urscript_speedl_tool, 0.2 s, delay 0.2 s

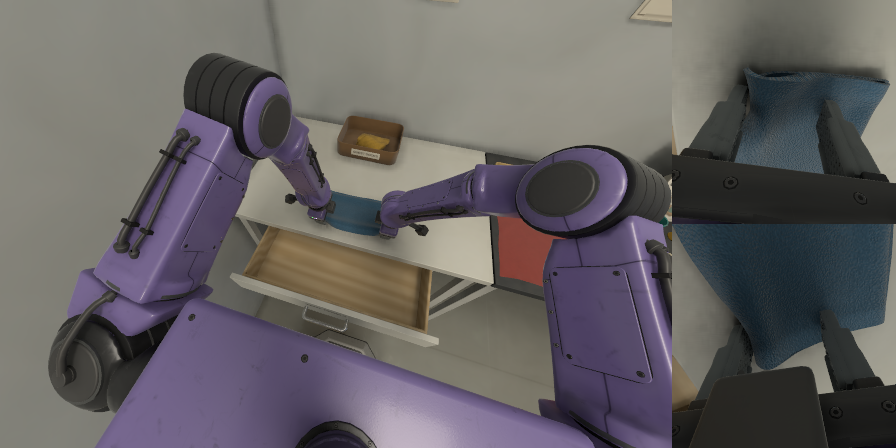R 174 648 393, 11 94 33, 28 -34 90, 60. L -39 648 451, 10 94 32, 28 -34 90, 60. Base. Head 17 58. Camera 1475, 0 85 53, 100 0 0

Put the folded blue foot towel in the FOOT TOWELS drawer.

speedl(in_tool([-0.005, 0.008, 0.027, 0.47, 0.04, -0.01]), a=5) # right
rq_move(107) # right
speedl(in_tool([0.002, 0.007, 0.025, 0.46, -0.01, 0.00]), a=5) # left
rq_move(97) # left
set_base([0.000, 0.000, 0.00])
set_head([0.00, 0.00])
